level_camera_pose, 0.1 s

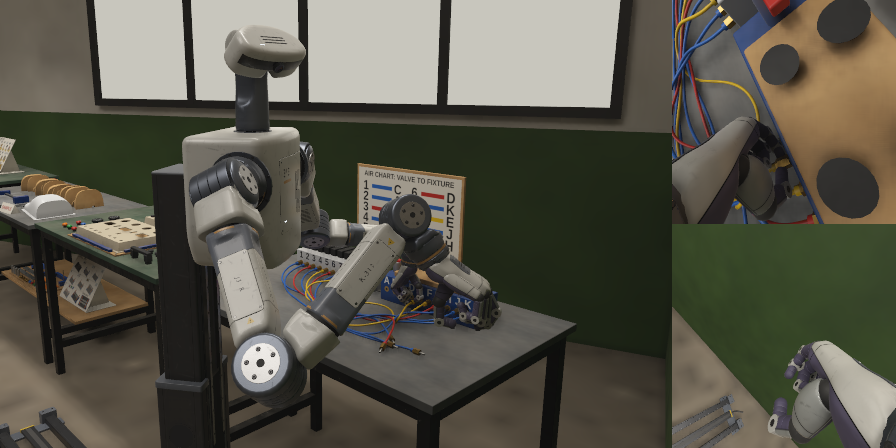R 216 412 979, 0 100 0, 98 0 -20, 16, tips 17 25 106, 17 69 108, 6 44 74, -10 41 66, -22 40 60. L 253 696 1869, 38 87 -31, 68 -50 -54, 0, tips 14 -36 104, 18 -58 108, 7 -45 63, -10 -43 56, -22 -42 51. Base. Camera 728, 0 22 97, 100 0 0
R554603495500600500598500480016t500500500i500500500m500500500r500500500l500500500 L563674717538587469568450446000t500500500i500500500m500500500r500500500l500500500 B500500500

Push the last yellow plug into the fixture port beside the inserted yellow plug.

Rt500499500i499500500r500500499 L564674718538587469568450446000t506477484i506525479r499500500
